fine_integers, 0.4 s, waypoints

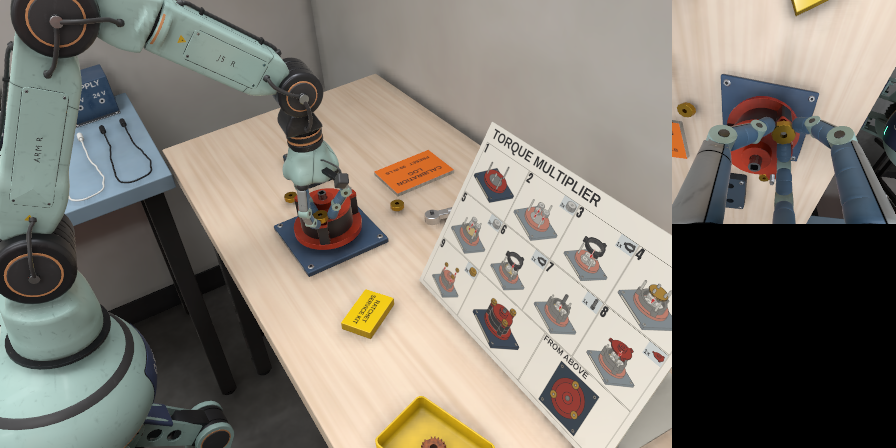R 418 -41 99, 0 0 -100, -95 32 0, 24, tips 0 -20 147, 17 10 147, -18 10 147. Base. Camera 122 -908 791, 27 74 -62, 89 -44 -14
41768,-4139,9929,-18238,25548,-50,2439,0,-2047,14676,1693,998,14739,-1777,1016,14703,0,0,0

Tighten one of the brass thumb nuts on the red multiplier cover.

41761,-4139,9850,-13877,28163,-53,589,0,277,13385,-1155,-650,12591,1076,-614,12667,4,1,0
